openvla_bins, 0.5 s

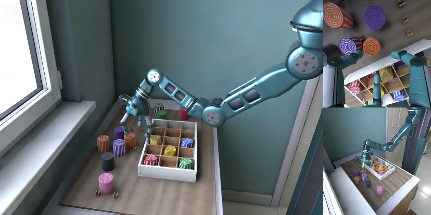R -100 95 1126, -6 87 49, 91 -15 39, 78, tips 0 -47 153, 41 24 152, -41 23 153. Base. Camera 707, 3 -89 -46

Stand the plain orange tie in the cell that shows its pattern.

105 131 135 130 142 140 135 128 128 128 128 128 128 128 128 128 128 128 128
